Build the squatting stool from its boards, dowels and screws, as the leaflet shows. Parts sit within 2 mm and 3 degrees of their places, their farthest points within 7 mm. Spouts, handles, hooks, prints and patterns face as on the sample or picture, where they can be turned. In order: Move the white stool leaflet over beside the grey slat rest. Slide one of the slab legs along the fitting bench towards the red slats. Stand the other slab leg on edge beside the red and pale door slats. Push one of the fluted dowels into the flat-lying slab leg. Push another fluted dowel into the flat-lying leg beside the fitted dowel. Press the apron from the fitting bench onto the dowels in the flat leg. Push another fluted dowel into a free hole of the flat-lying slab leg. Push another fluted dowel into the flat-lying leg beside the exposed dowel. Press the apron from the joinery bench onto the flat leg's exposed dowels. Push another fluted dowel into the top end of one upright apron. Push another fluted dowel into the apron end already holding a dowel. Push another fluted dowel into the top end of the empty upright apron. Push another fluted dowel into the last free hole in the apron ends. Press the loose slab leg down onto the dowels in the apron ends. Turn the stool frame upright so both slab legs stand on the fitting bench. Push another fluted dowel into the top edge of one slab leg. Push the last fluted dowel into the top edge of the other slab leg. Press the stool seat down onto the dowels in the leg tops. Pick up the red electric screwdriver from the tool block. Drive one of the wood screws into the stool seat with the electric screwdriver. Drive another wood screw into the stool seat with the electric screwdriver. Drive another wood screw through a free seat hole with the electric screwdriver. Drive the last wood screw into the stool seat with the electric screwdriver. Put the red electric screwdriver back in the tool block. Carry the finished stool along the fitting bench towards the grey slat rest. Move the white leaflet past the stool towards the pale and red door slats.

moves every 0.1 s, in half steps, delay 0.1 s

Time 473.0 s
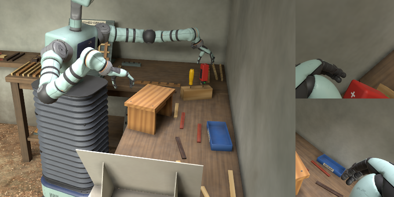C524 R475638596515593533599484499053t513507605i518572606m504572605e391648595 L593661754499600508400499499075t513504605i517417606m503417605e505629786

L496460499
L496478499501500498500
L497490500
hold
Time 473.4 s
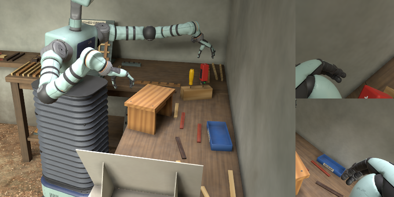C524 R474639596515593533599484499053t513507605i518572606m504572605e391648595 L593652754500599510400500499075t513504605i517417606m503417605e506624785

hold
hold
R498502509500504503500t500499500i500501500m500501500 L487500497499500502500t499496500i500505500m500506501
R501508517500508506500 L475502489497502503500t499490500i500510500
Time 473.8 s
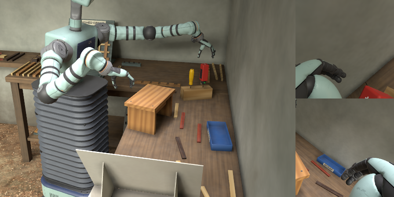C524 R475639596515593533599484499053t513507605i518572606m504572605e391648595 L593652754500599510400500499074t513504605i517417606m503417605e506624785

R505518531501514508500 L455506479495502506500m500505500
R506530545501520511500 L437510469491502508500t500498499i500503499m500504499
R507536553502526515500 L424514460491502511500t500499500i500502500m500504500
R508540558504528517500e506504502 L418516455489504512500t500499500m500501500
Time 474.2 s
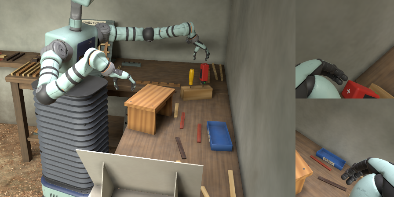C524 R476645604512594532599492486054t513506605i518573606m504573605e389649595 L582655747496600506400495501058t513496605i517426605m503424605e505628791

R510542556503528518500e511502502 L414516452489504512500t500493500i500505500m500502500
R511542557503528518500e518496500 L416516453491504513500t500501500i501500500m500501500
R510542559503530518500e524492500 L416516453490504515500t500497500i500503500m500503500
R510540559503530518500e533492502 L414518452488504514500t500502500i500498500m500501500
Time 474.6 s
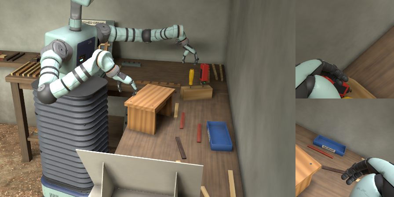C524 R478655616505595532593507464054t513506605i518573606m504573605e390649595 L563659736487599499401487505054t513494605i518428605m503426605e503632796

R508540558504528517500 L414516452489502512500
R508540558504528517500 L414516452488502514500
R509538553504528517500 L414516452488504514500
R507532546502524515500 L414516452491504513500
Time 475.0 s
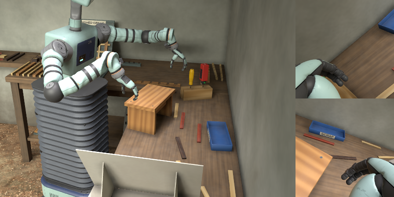C524 R480665629500594533581520445054t513506605i518573606m504573605e398647596 L544663725479597491403479508054t513494605i518427605m503427605e502634798

R505522534502516510500 L414516452491504513500
R501510520500510506500 L416516450488504514500
R499502510 L420516454489504512500
L432512462491502511500
